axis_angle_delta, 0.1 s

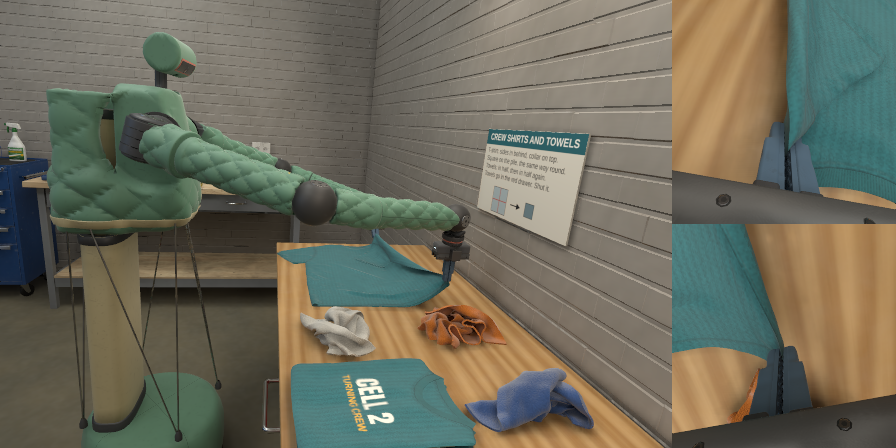R 1028 -316 910, 2 6 -100, 100 -1 2, 2. L 952 323 846, 0 -72 -69, -100 0 0, 2. Base. Camera 443 -1503 1387, 16 96 -24, 99 -15 7

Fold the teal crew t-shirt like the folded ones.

right position: 1.6 0.0 -1.1; rotation: -0.34 -0.94 0.00 1.9; gripper: 0.3
left position: 1.7 0.0 -0.4; rotation: 0.78 0.06 -0.62 0.4; gripper: 0.0
base: 0.0 0.0 0.0
